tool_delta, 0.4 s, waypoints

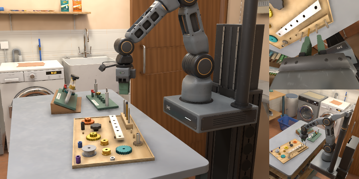R -44 289 1142, 0 100 1, 14 -1 99, 20. Base. Camera 439, 0 24 97, 100 0 0

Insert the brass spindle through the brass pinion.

R484471511501500500500 B500500500
